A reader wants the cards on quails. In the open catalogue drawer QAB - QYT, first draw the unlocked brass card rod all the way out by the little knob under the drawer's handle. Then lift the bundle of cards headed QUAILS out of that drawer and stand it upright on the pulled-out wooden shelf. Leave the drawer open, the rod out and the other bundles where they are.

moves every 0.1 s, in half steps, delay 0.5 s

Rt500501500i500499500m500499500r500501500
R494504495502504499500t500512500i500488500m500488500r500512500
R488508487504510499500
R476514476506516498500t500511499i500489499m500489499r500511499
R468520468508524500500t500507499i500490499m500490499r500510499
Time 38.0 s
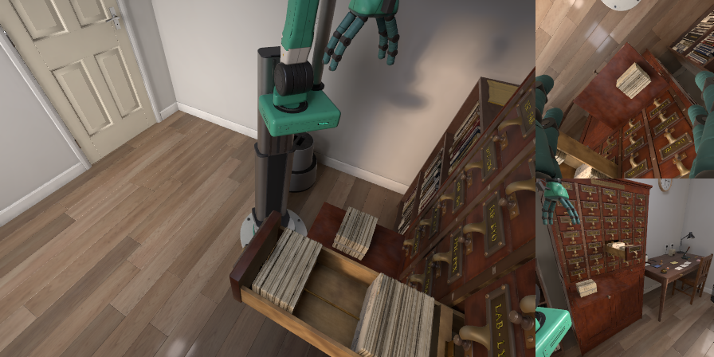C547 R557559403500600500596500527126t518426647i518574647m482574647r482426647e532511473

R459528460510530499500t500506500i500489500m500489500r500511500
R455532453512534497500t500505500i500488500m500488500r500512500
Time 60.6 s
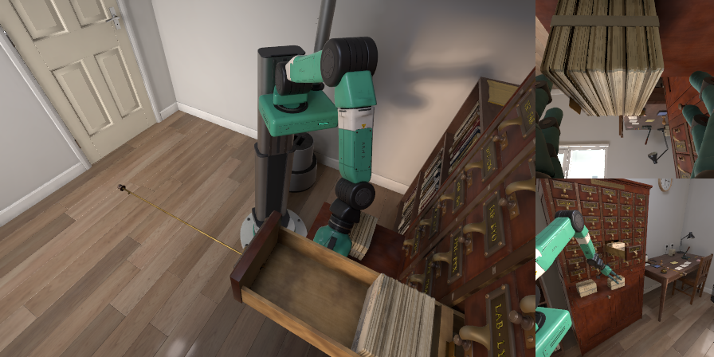C547 R540665320468577444587500450126t519428646i518570647m482570647r482427647e549555401

R501444577
R501456560
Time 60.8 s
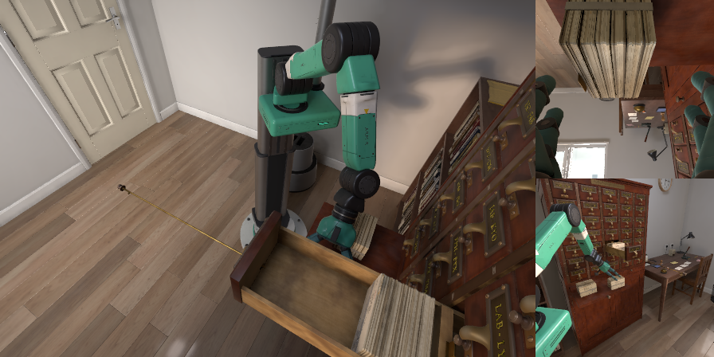C547 R541657324468577444587500450126t518429646i518570647m482570646r482427647e549548406

R500470544
R498486523
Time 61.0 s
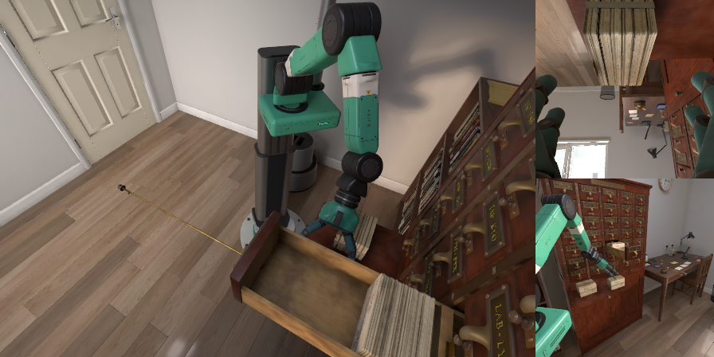C547 R541649332468577444587500451124t518430646i518570647m482570646r482430647e549540413

hold
R499500498
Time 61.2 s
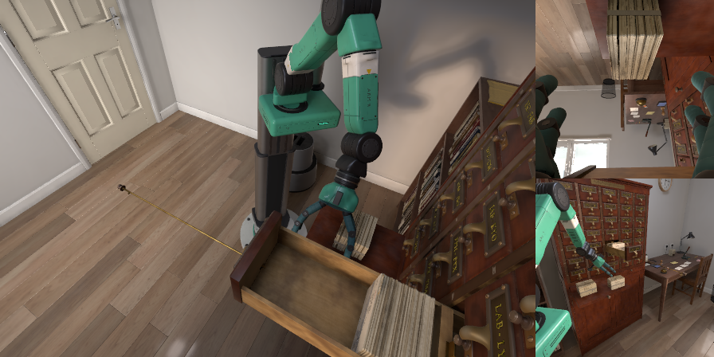C547 R541643340468577444587500451124t518430646i518570647m482570646r482430647e548533421

hold
hold
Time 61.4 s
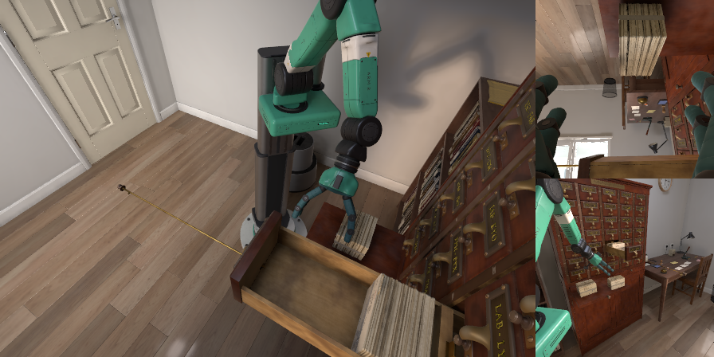C547 R542638346468577444587500451124t518430646i518570647m482570646r482430647e548529425

R500500500
hold
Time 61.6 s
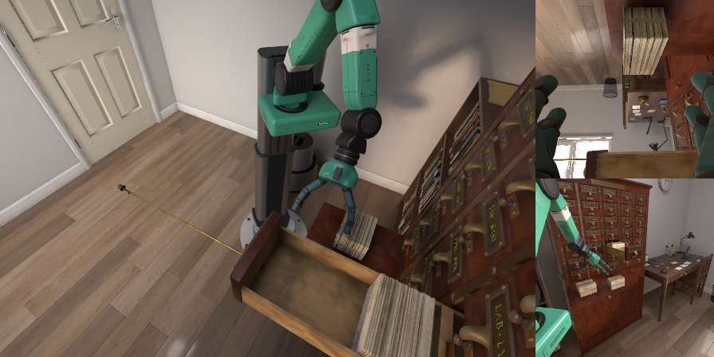C547 R542637348468577444587500451124t518430646i518570647m482570646r482430647e547529426

hold
hold
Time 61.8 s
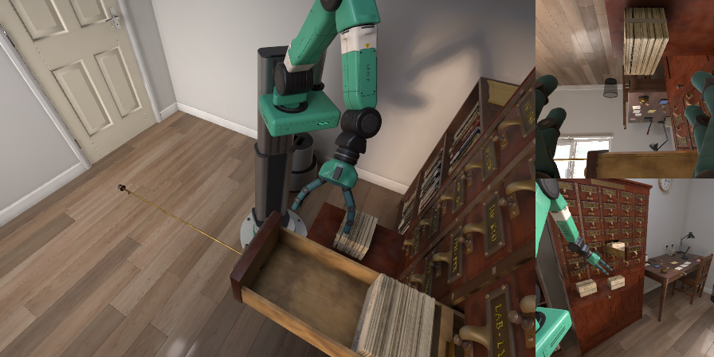C547 R542637348468577444587500450124t518430646i518570647m482570646r482430647e547529426

hold
hold
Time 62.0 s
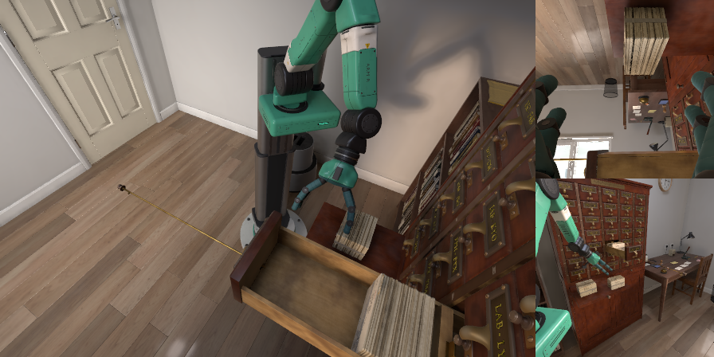C547 R542637348468577444587500450124t518430646i518570647m482570646r482430647e547529426

hold
hold
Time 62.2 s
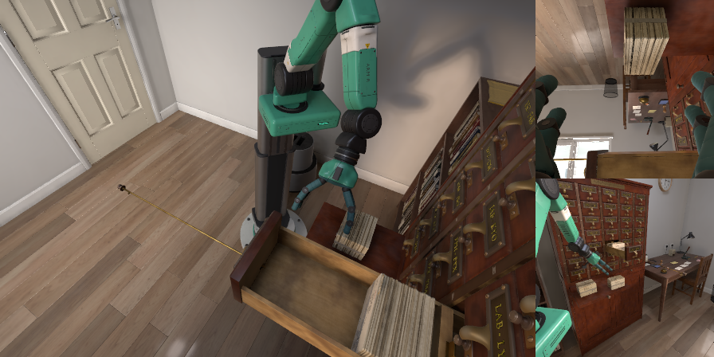C547 R542637348468577444587500450124t518430646i518570647m482570646r482430647e547529426

hold
hold
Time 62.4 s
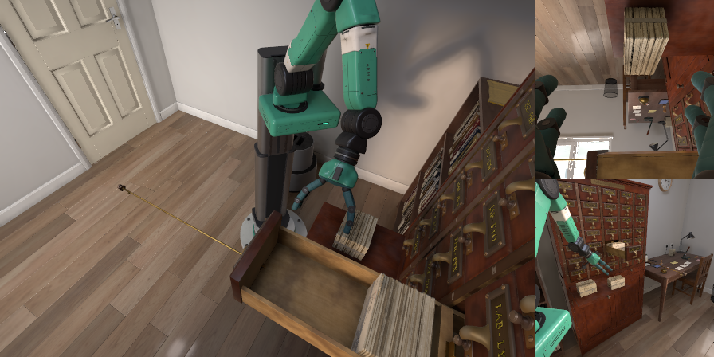C547 R542637348468577444587500450124t518430646i518570647m482570646r482430647e547529426

hold
hold
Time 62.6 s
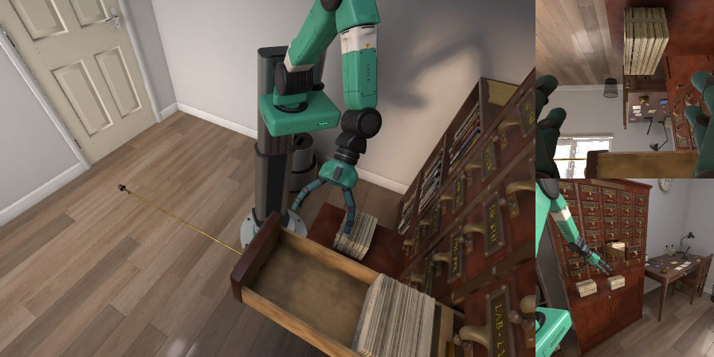C547 R542637348468577444587500450124t518430646i518570647m482570646r482430647e547529426

done
